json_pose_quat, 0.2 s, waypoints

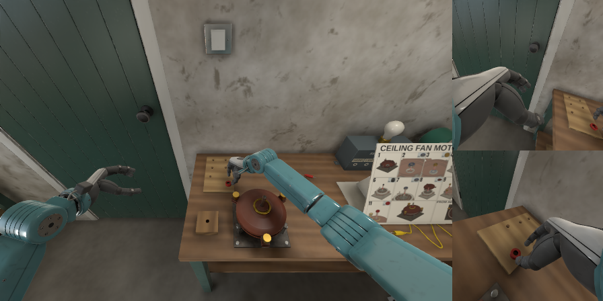R 593 -22 49, -9 25 -97, 94 34 0, 18, tips 15 23 125, 15 70 126, 6 43 74. L 461 286 201, 44 -63 -64, -82 -57 0, 69, tips 15 -5 124, 24 -89 126, 6 -88 125. Base. Head 0 43. Camera 137 0 631, 73 0 -68, 0 -100 0
{"right": {"position": [0.593, -0.022, 0.049], "rotation": [0.107, -0.568, -0.813, -0.076], "gripper": 0.018, "thumb": [0.015, 0.023, 0.125], "index": [0.015, 0.070, 0.126], "middle": [0.006, 0.043, 0.074]}, "left": {"position": [0.461, 0.286, 0.201], "rotation": [0.197, 0.801, -0.421, 0.377], "gripper": 0.069, "thumb": [0.015, -0.005, 0.124], "index": [0.024, -0.089, 0.126], "middle": [0.006, -0.088, 0.125]}, "base": [0.000, 0.000, 0.000], "head": [-0.002, 0.750]}

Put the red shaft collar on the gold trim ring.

{"right": {"position": [0.589, -0.015, 0.033], "rotation": [0.105, -0.568, -0.813, -0.073], "thumb": [0.016, 0.023, 0.125], "index": [0.016, 0.070, 0.126], "middle": [0.006, 0.043, 0.075]}, "left": {"position": [0.462, 0.286, 0.201], "rotation": [0.196, 0.802, -0.419, 0.377], "thumb": [0.015, -0.004, 0.124], "index": [0.024, -0.088, 0.126], "middle": [0.006, -0.089, 0.125]}, "head": [-0.003, 0.748]}
